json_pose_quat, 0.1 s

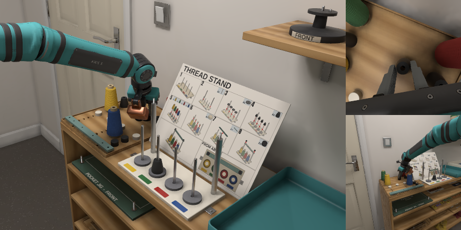R 766 -152 43, 36 13 -92, 35 -94 0, 30. Camera -221 -841 648, 77 44 -46, 52 -86 4
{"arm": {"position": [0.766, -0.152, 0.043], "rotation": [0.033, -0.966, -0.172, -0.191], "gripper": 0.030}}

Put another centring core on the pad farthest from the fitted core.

{"arm": {"position": [0.766, -0.152, 0.046], "gripper": 0.024}}
